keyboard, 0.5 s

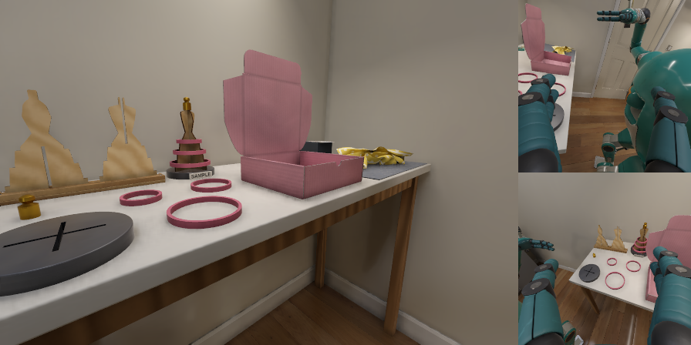R 89 -243 202, -86 29 43, 46 6 89, 126, tips 0 -75 146, 12 74 147, -12 74 147. L -250 -116 24, 91 7 41, 42 -23 -88, 126, tips 0 75 145, 12 -74 147, -12 -74 147. Base. Head -21 11. Camera 128, 0 19 98, 100 0 0

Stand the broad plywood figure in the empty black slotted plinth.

B -1 9 -2.8
